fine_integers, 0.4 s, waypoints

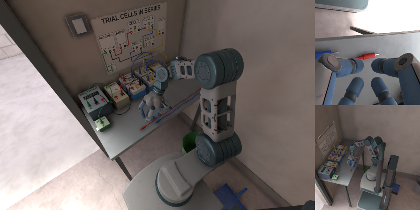R 392 -77 80, -4 43 -90, 65 70 31, 24, tips 0 -21 158, 22 0 158, 0 21 157, -21 0 157. Base. Head -34 50. Camera 4 120 695, 53 -36 -77, -56 -83 0
39164,-7719,7978,-9832,-27201,-5995,2357,0,-2135,15797,2160,0,15780,0,2122,15731,-2140,0,15749,0,0,0,-5921,8726

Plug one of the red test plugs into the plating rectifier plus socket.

38874,-4587,5887,-9839,-27207,-5996,2354,0,-2129,15799,2227,0,15753,0,2109,15722,-2059,0,15752,-2,0,-2,-5917,8726
